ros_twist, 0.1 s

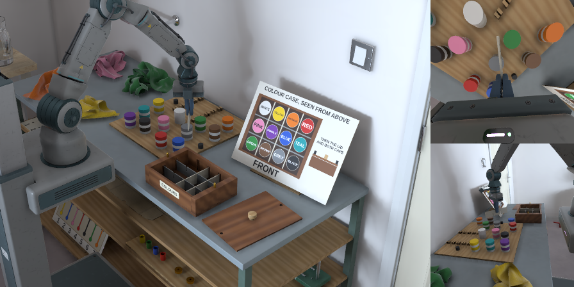R 557 -45 915, 4 0 -100, 73 -69 2, 2. Base. Camera -776 -1735 2108, 56 64 -53, 76 -65 0

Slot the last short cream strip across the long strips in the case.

twist: {linear: {x: -0.147, y: -0.139, z: -0.003}, angular: {x: 0.00, y: -0.01, z: -0.67}}
gripper: {position: 0.000}
cmd_vel: {linear: {x: 0.000, y: 0.000}, angular: {z: 0.00}}
